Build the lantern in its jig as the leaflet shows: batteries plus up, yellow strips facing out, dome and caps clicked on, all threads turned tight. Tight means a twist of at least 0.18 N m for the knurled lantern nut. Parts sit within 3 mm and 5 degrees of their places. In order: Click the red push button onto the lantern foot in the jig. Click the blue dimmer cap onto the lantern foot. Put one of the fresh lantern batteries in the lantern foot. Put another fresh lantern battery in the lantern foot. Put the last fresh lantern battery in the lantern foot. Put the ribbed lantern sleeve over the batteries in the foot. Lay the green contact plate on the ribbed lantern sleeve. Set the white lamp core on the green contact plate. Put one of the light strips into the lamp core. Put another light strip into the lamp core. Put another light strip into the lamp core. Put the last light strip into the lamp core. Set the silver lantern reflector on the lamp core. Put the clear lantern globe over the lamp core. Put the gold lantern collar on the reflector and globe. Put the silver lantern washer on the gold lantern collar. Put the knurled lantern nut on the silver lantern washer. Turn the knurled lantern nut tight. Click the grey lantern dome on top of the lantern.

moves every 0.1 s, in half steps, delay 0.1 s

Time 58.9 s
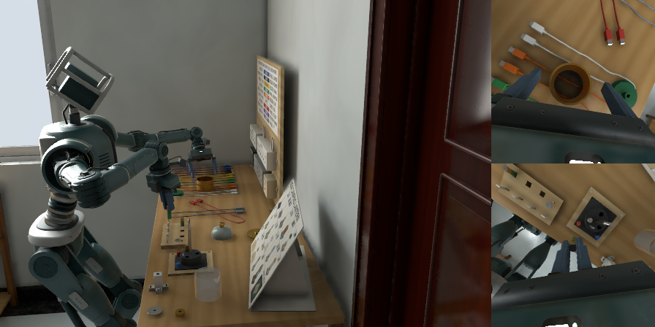C516 R445653627511598518586500449013e398609555 L454681815524582449409501458109e375638808

R557548439497474500500
R541572465497484500500
R526586491499492498500
R513582508
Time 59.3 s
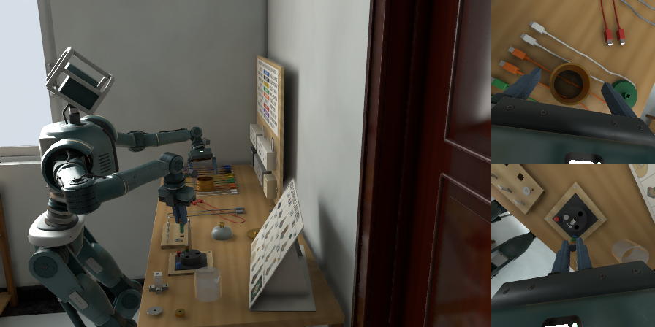C516 R455667619508598518592500460013e397613554 L454681815524582449409501458109e375638808

R506570511500498500500e514510505
R503558510e512506506
R504546509
R502528506
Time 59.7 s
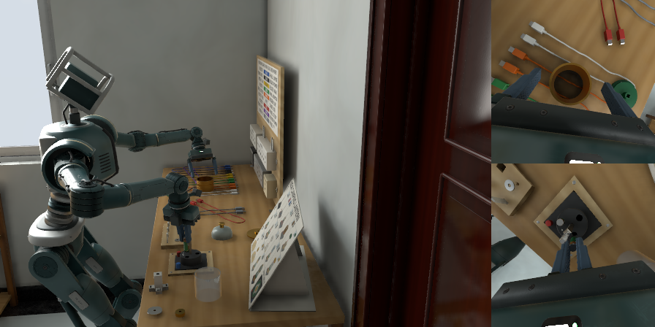C516 R455679621508598518592500462013e400615556 L454681815524582449409501458109e375637808

hold
hold
hold
R500500500
R500504500
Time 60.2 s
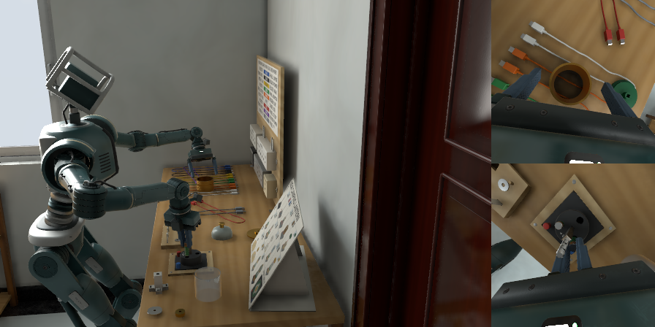C516 R456681621508598518592500461013e400616556 L454681815524582449409501458109e375637807

R500508500502500499500
R500510500
R499512498
R500510500
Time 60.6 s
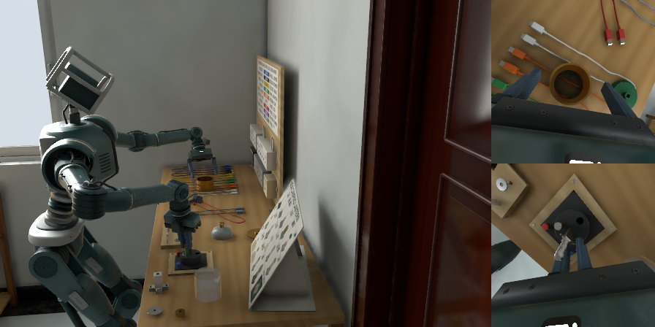C516 R456684621508598519592499461013e400616556 L454681815524582449409501458109e375637807

R500510500
R500510500
R500510500
R500510500
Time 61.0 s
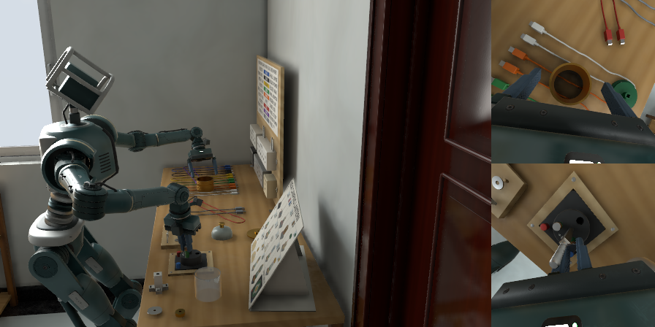C516 R456685621509598519592499461013e400617556 L454681815524582449409501458109e375637807

R500512500
R500510500
R500510500
R500510500
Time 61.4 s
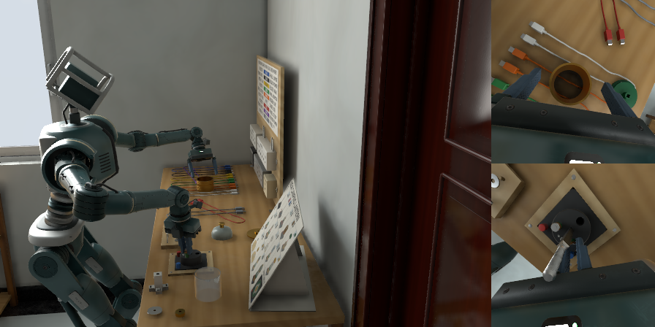C516 R456688621508598519592499461013e401618556 L454681815524582449409501458109e375637807

R500510500
hold
hold
R500500500
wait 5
R500500500500500500510
hold
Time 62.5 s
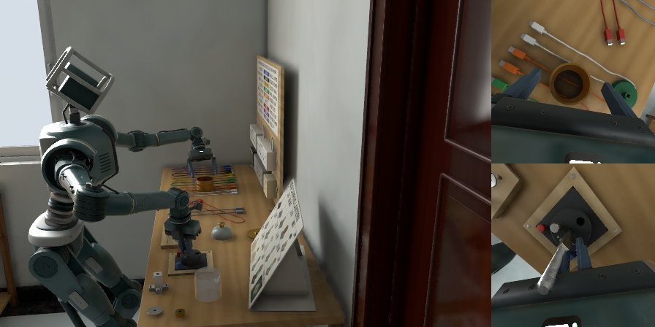C516 R456689621509598519592499461013e401618556 L454681815524582449409501458109e375637807

hold
hold
hold
hold
R500476500
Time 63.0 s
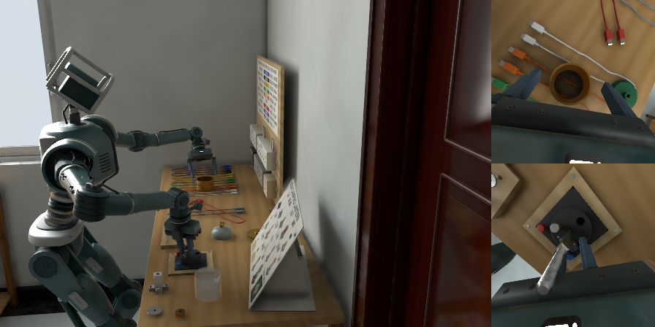C516 R456689621509598519592499461023e401618556 L454681815524582449409501458109e375637807

R498450497
R483436477500498500500
R467436465500496500505
R449446488500488500500
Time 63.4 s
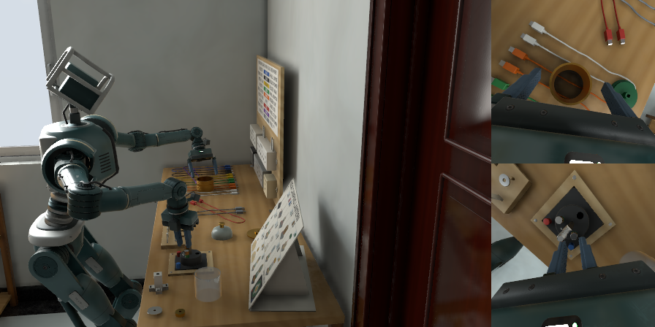C516 R452677617509598519593499463023e394615553 L454681815524582449409501458109e375637807

R437460529500478500500
R440484564500474500500
R447502584498474501500
R457512594500474503500
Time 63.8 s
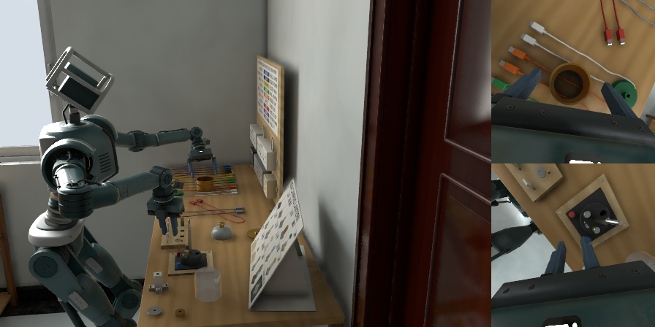C516 R438672631505598520598499482028e396615554 L454681815524582449409501458109e375637808

R462514597501476502500e578500542
R471514599500476500500
R481514599500474500500
R490514602501474502500
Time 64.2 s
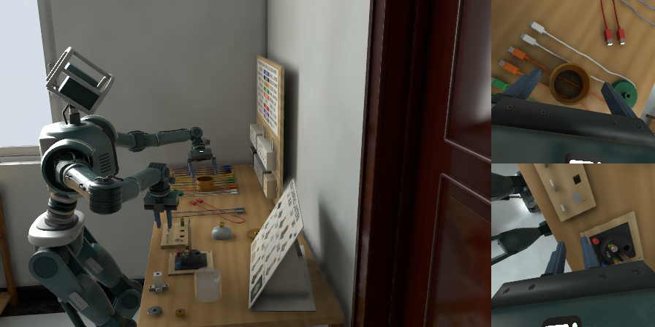C516 R432675653500598520600500501028e414616566 L454681815524582449409501458109e375638808

R499514603502476499500
R509514603502476499500
R517514601500476500500e565508599
R522512601500478500500e555504599
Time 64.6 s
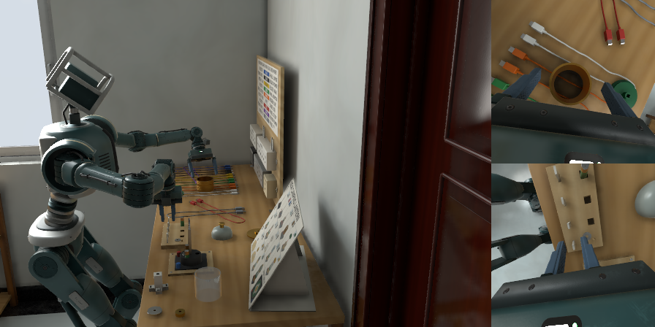C516 R434678673497598520599500517028e431618586 L454681815524582449409501458109e375637808

R525512598502478499500e544504597
R527512597502478499500
R526512593502478499500
R519518570502484499500
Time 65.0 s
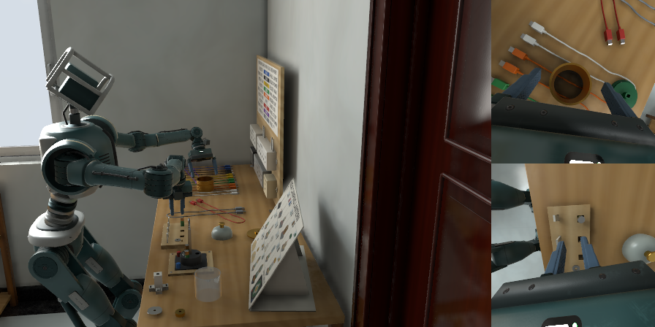C516 R439681694494598519594499533028e439620608 L454681815524582449409501458109e375638808

R512522541502490499500
R507516517
hold
R500500500500500500500
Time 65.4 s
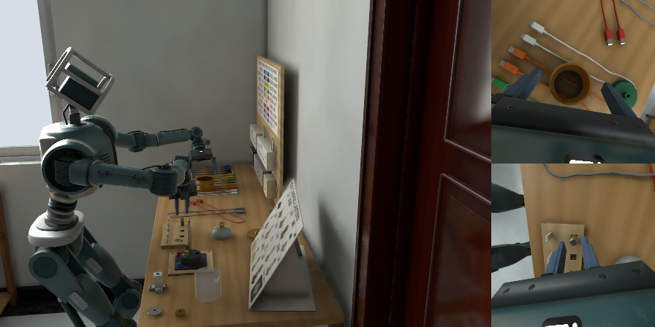C516 R441684700494598519593499538028e440622614 L454681815524582449409501458109e375638808

hold
R500504500
R502520499
R499536498
R499534498
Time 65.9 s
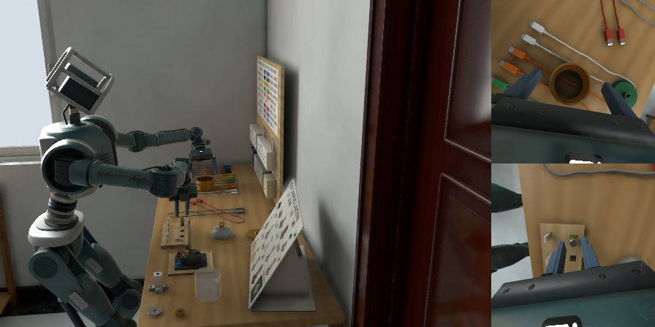C516 R441688700494598519593499538028e440624614 L454681815524582449409501458109e375638808

R500524500
hold
R500504500
R500500500500500500481
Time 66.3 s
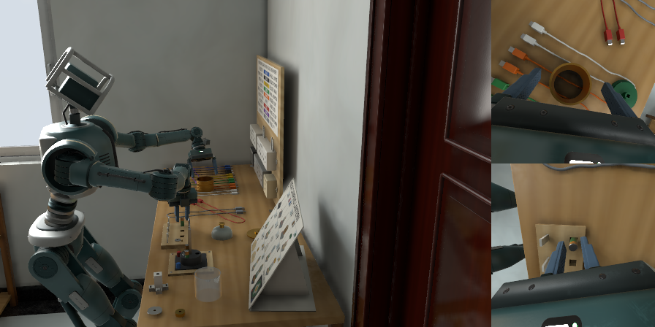C516 R441691700494598519593499538028e439626614 L454681815524582449409501458109e375638808

hold
R500500500
hold
hold
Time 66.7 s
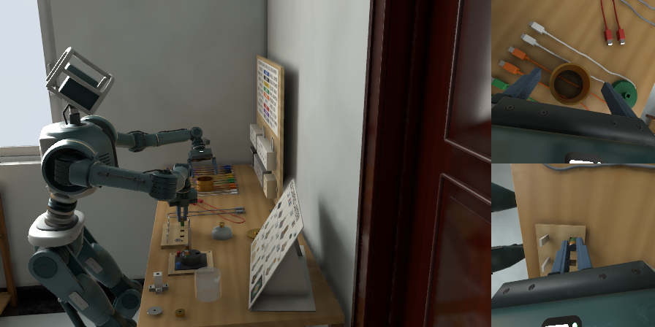C516 R441691700494598519593499538013e439626614 L454681815524582449409501458109e375638808

hold
R500500500500500500495
R500500500500500500504
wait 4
R500480500
R502458496
R511442474500492500500
R519440449500484500500
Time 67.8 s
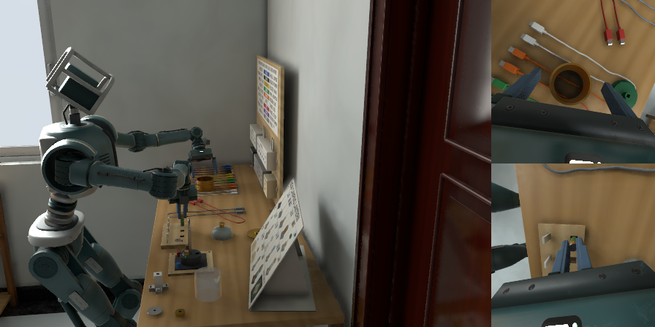C516 R441685699494598519592499538013e440622612 L454681815524582449409501458109e375638808

R530454423500476500500
R536474407498470501500
R538482400498468501500
R540482399500468500500
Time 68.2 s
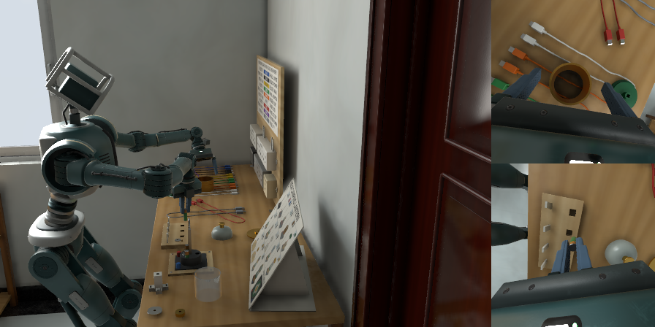C516 R448677681490598517583499555013e435618596 L454681815524582449409501458109e375638808

R540482399500468500500e470488435
R541484398498468501500e470486443
R540484396498468501500e471484447
R539484397500468500500
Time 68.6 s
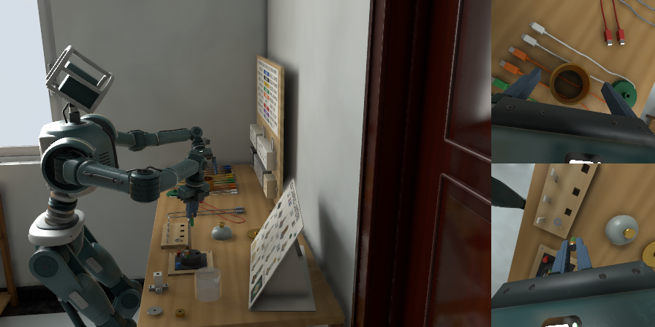C516 R458673656486598513565499576013e429615582 L454682815524582449409501458109e375638808

R540482399500466500500
R537490398499466498500
R523516406499470498500
R505544422500476500500
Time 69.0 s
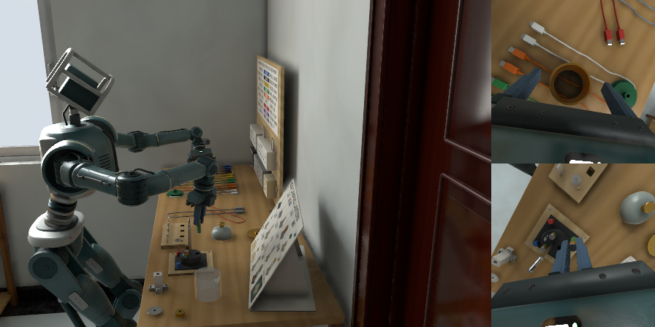C516 R465670636484598510548499588013e422615573 L454681815524582449409501458109e375638808

R492554452500486500500
R485548479499494498500
R488528497
R494510499
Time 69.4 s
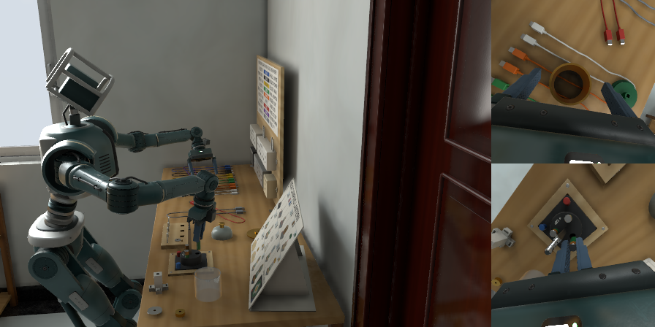C516 R463681627483598508539499592013e418619570 L454681815524582449409501458109e375638808

hold
hold
R501500502
R501504502
R501508502
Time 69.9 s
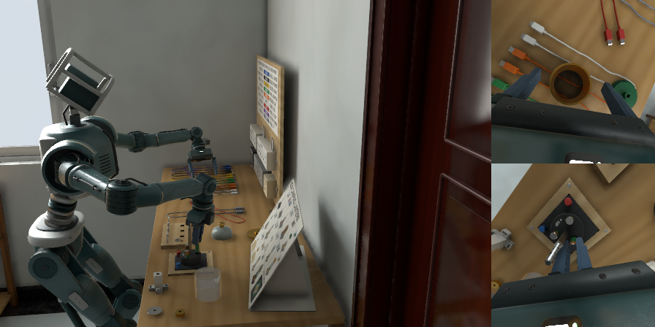C516 R463682627483598508539499592013e418619570 L454681815524582449409501458109e375638808

R500510500
R500510500
R500510500
R500510500
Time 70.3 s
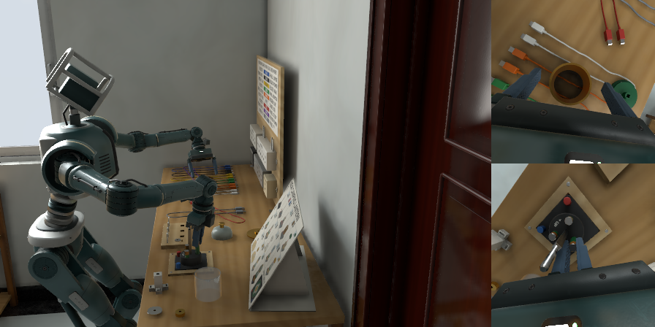C516 R463684627483598508539499592013e419620570 L454681815524582449409501458109e375638808

R500510500
R500510500
R500510500
R500510500
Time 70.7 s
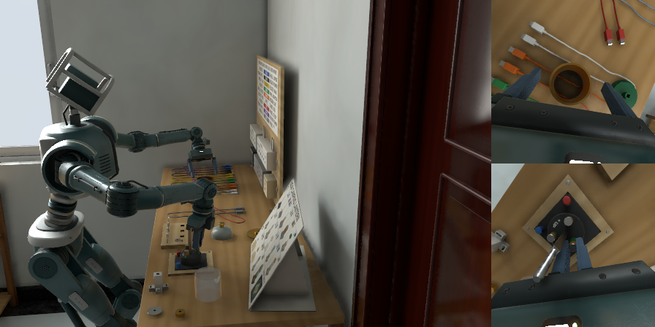C516 R463686627483598508539499592013e419621570 L454681815524582449409501458109e375638808

R500512500
R500512500
R500510500
R500508500
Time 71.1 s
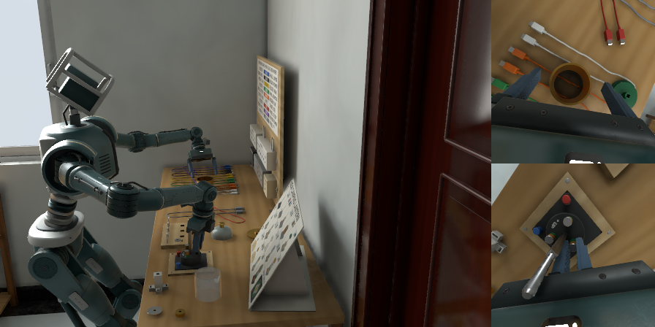C516 R463689627483598508539499592013e419622570 L454681815524582449409501458109e375638808

R500506500
hold
hold
R500502500500500500510
hold
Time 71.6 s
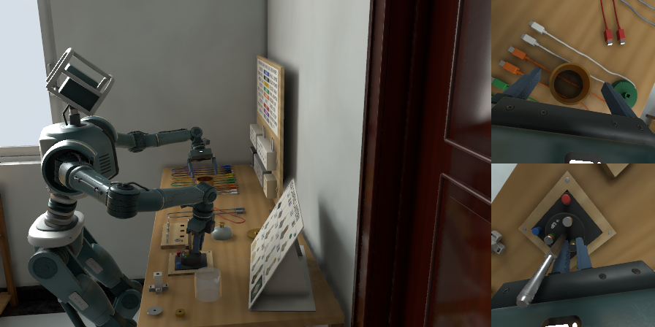C516 R463689627483598508539499592018e419622570 L454681815524582449409501458109e375638808

hold
hold
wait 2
R501476502 L500516500
R504452499500502500518 L500530500
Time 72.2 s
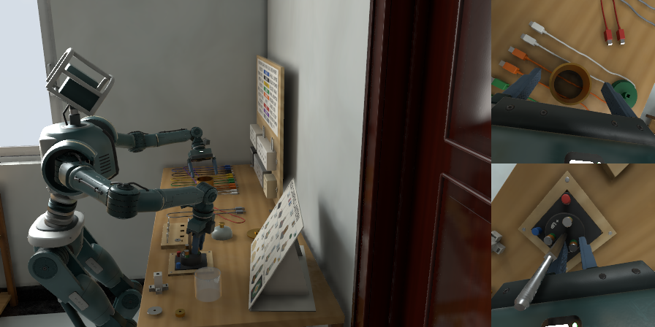C516 R463689627483598508539499592023e419621570 L454682815524582449409501458109e375639807

R521454495500510500500 L500536500
R533472491499520498500 L500532500
R519488486499530498500 L500524500
R497498482499534498500 L500516500500500500469
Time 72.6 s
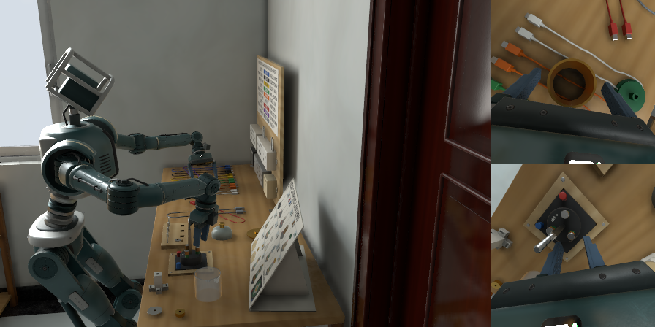C516 R468680625485598510552499586041e419619570 L454689815524582449409501458109e376641806

R486502481499536498500 L500508500
R483502480499538498500
R483500480496538498500 L500500500
R485500479496536498500
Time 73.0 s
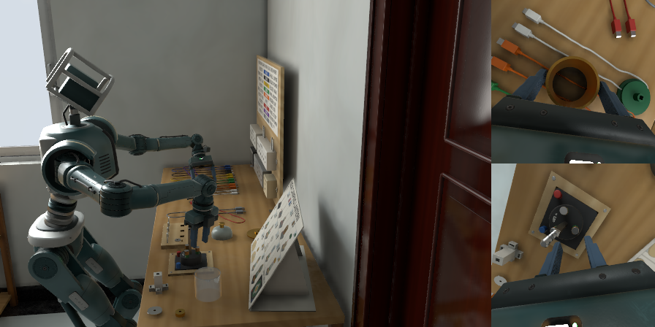C516 R464681621490599512574499568041e413619565 L454691815524582449409501458084e376641806

R486502481497536500500
R486502481499536498500
R485502479499536498500 L500500500500500500493
R483500477497536500500 L500498500500500500504
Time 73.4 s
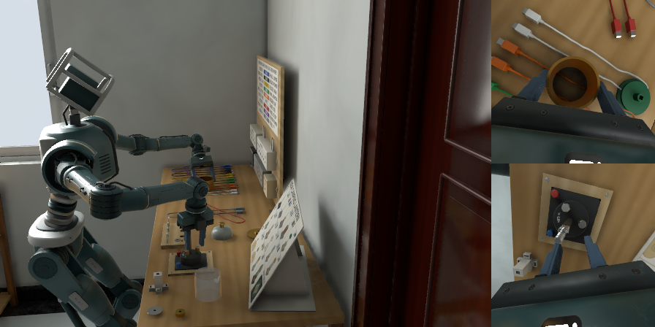C516 R461681617495599513589499545041e407619560 L454691815524582449409501458083e376641806

R485500479497536500500
R486500481497538500500 L500500500
R485502479497538500500
R483502477497536500500e474492485
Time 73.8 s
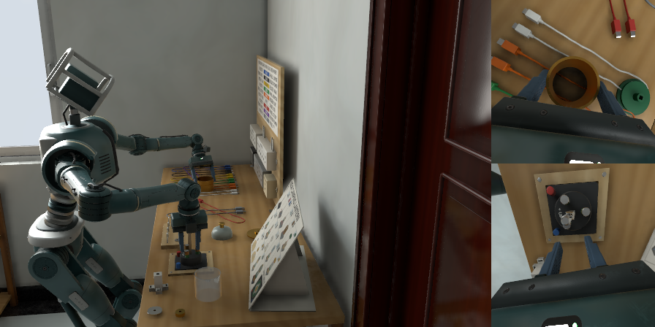C516 R458681613498599512598499521041e401618556 L454690815524582449409501458083e376641806

R482502479496536501500e475490486
R485500479496536501500
R485502479497536500500
R485502479497536500500 L500500500
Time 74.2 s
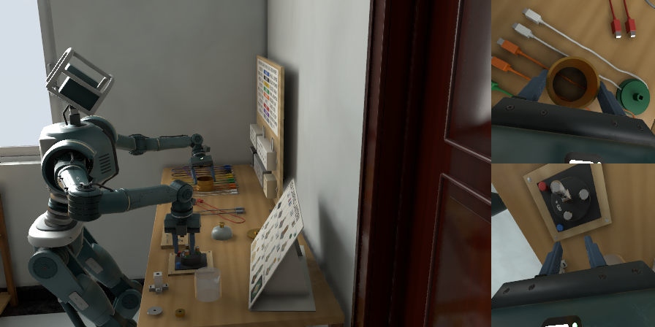C516 R455681608501600510600499494041e395617554 L454690815524582449409501458083e376641806

R483500480498536501500
R483500477497538502500
R483500477497538502500
R485502479498536501500
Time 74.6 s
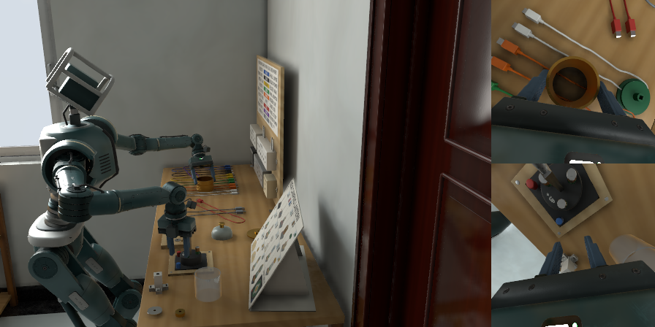C516 R451681602503600507593500462041e390617551 L454690815524582449409501458083e376641806

R485502479497536500500
R482500479496536501500
R482500479497536502500
R483502477498536501500
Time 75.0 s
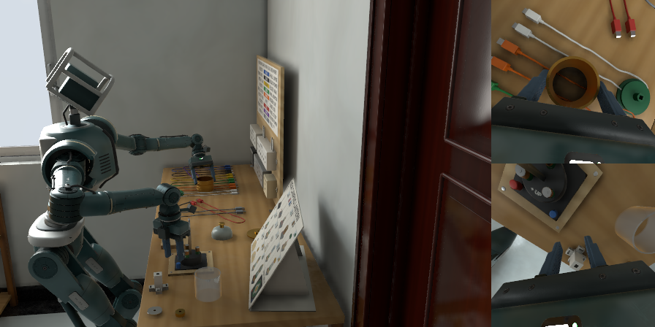C516 R447682598504600504579499439041e385616550 L454690815524582449409501458083e376641806

R483502477498536501500
R483500480498536504500
R483500480498538504500
R482502479498538501500
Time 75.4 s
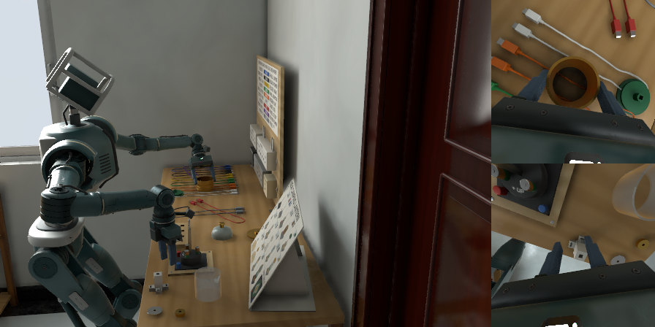C516 R443682593503600502558500419041e380616549 L454690815524582449409501458083e376641806

R482502479498536501500
R483500480500536503500
R483500480498536504500
R483502480498534504500
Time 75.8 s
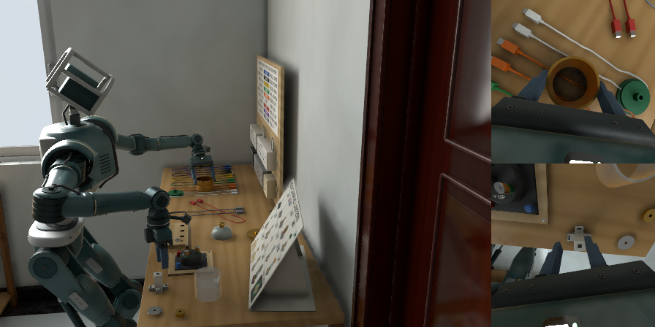C516 R440682589502600501537500407041e375615548 L454690815524582449409501458083e376641806

R488510484500526503500
R493518490500516500500
R496514495500508500500
hold
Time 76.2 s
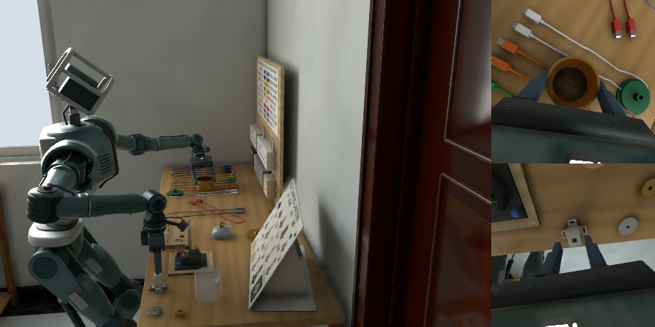C516 R438685586501600500520500402041e373615547 L454690815524582449409501458083e376641806

hold
L501482484
L501464464500502500500
L500462436
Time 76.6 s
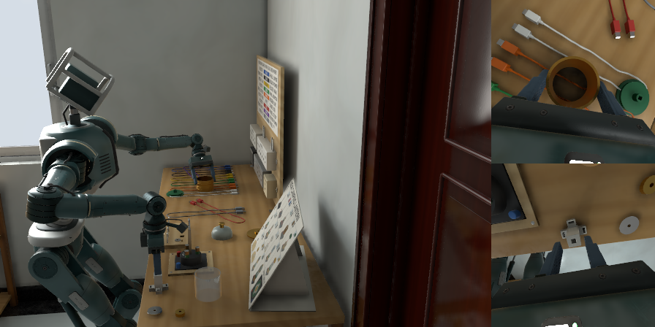C516 R438685586501600500520500402041e373615547 L455688812524582449409501458083e373641807

L500470406500504500500
L501472393500506500500
L502472392498506501500
L503472393497506500500
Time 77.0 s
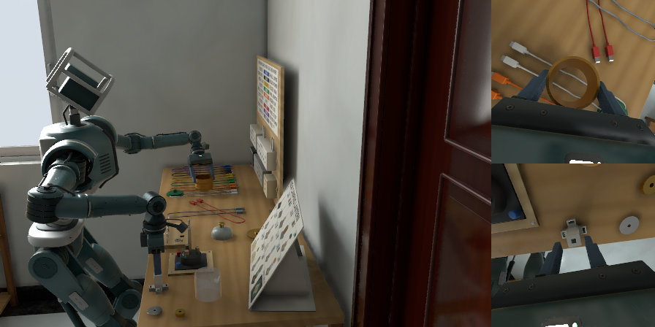C516 R438685586501600500520500402041e373615547 L454681792522583449408501461083e368641809

L503474393497506500500
L502472392500506500500e516502495
L503472393500504500500
L503472393500504500500
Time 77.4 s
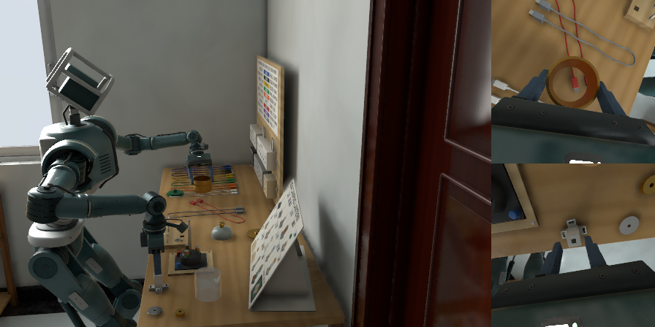C516 R438685586501600500520500402041e373615547 L455675769520583448406500465083e371642807

L502472392497506500500
L503472393497506500500
L502472394500506500500
L501472393500506500500
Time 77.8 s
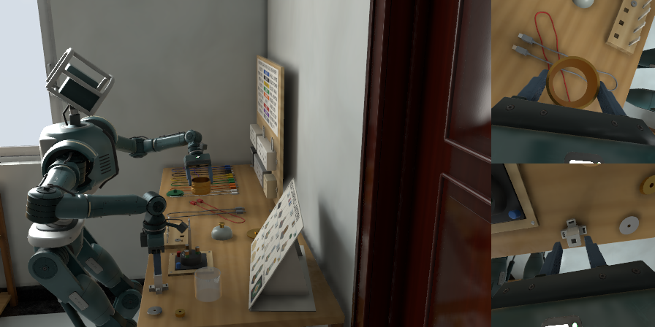C516 R438685586501600500520500402041e373615547 L456669745518582446405500469083e381645802

L501472393500504500500
L503472393500504500500
L503472393500506500500
L501472393500506500500
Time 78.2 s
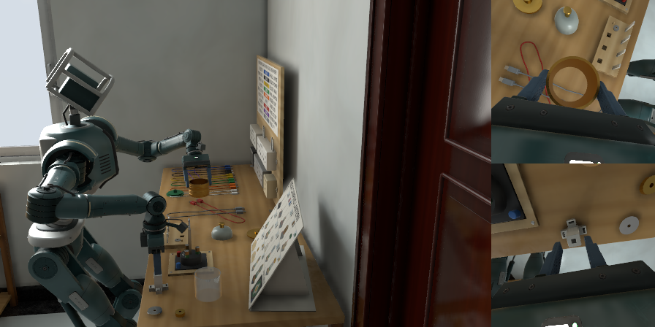C516 R438685586501600500520500402041e373615547 L456663719515583446404500473083e395647792

L501472393499506498500
L502472394
L503474393500504500500e560486433
L502474392500506500500
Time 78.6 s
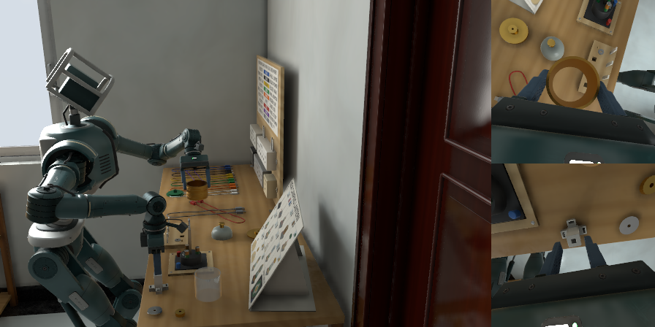C516 R438685586501600500520500402041e373615547 L456657698513583445403500476083e409646778

L501472393500506500500
L502472394497504500500
L502472394499504498500
L502472394500506500500
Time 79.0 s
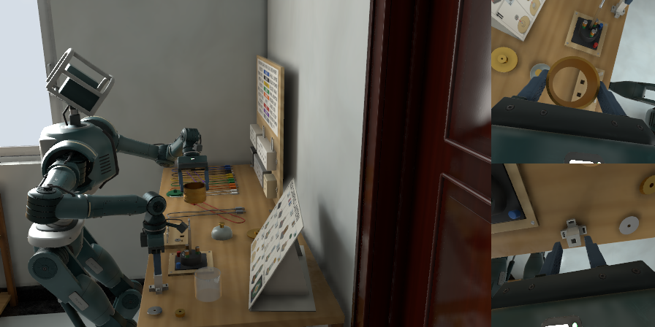C516 R438685586501600500520500402041e373615547 L457651672511583445402500481083e419642759

L502472394
L502474394499504498500
L501472393499506498500
L501472393e511456407
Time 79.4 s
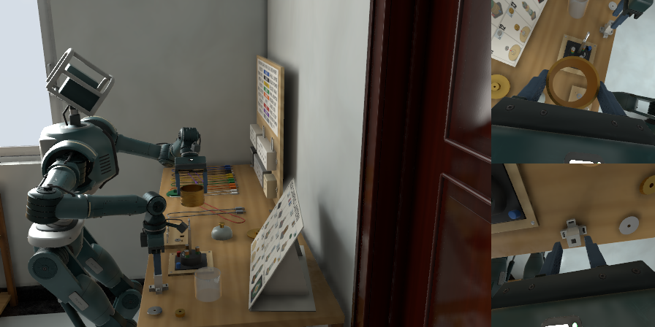C516 R438685586501600500520500402041e373615547 L457646651509583445401500484083e425635739

L502476394499504498500e504454410
L503494403499504498500
L501518417500504500500
L502544452
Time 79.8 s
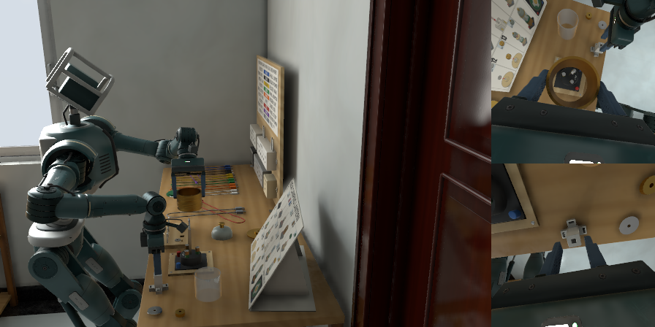C516 R438685586501600500520500402041e373615547 L457644627506583445401499488083e424627720

L503562483
L503570500497500500500
L501568502
R499500498 L498568501
